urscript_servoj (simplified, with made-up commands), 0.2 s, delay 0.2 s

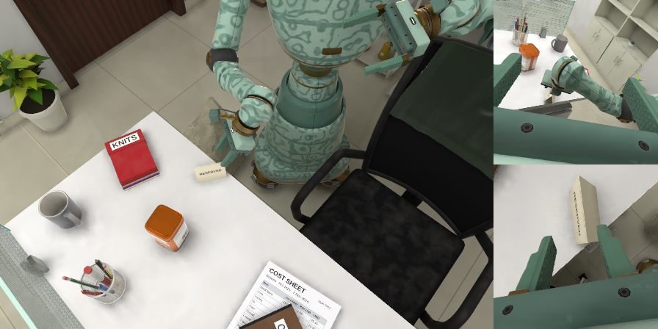R joints 22 18 -17 107 56 -155 150, 452 -335 108, 14 -49 -86, -97 -24 -2, 45. L joints 113 46 -106 129 4 -3 -75, 407 -28 442, 21 -96 -18, -95 -24 18, 110. Torso joints 348. Camera 986 -267 977, -50 0 -87, 3 100 -2
right: servoj([0.3872, 0.3151, -0.2987, 1.8640, 0.9746, -2.7028, 2.6266])
right: rq_move(150)
left: servoj([1.9717, 0.8048, -1.8560, 2.2526, 0.0629, -0.0579, -1.3019])
left: rq_move(0)
set_torso([0.348])

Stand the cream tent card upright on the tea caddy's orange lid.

right: servoj([0.3457, 0.2620, -0.2686, 1.8379, 0.8607, -2.6538, 2.6119])
left: servoj([1.9707, 0.8048, -1.8557, 2.2528, 0.0627, -0.0589, -1.3020])
